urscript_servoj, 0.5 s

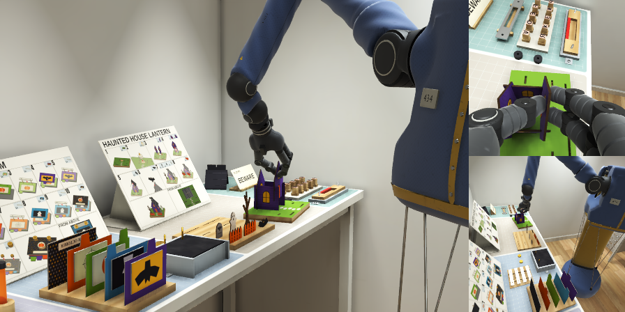R joints 3 124 -59 125 -65 -10 -25, 101 -845 134, -50 -38 -78, -68 73 8, 0, tips 0 -11 176, 15 10 178, -15 9 178. Torso joints 714. Base. Camera 1143 1126 551, -41 -90 -17, -91 41 0
servoj([0.0584, 2.1595, -1.0336, 2.1855, -1.1369, -0.1801, -0.4449])
rq_move(255)
set_thumb([0.000, -0.011, 0.176])
set_index([0.015, 0.010, 0.178])
set_middle([-0.015, 0.009, 0.178])
set_torso([0.714])
set_base([0.000, 0.000, 0.0000])

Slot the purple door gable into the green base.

servoj([0.0491, 2.1354, -1.0347, 2.1762, -1.1352, -0.1972, -0.4370])
set_thumb([0.000, 0.000, 0.171])
set_index([0.015, 0.001, 0.174])
set_middle([-0.015, -0.001, 0.174])
set_base([0.000, 0.000, -0.0003])
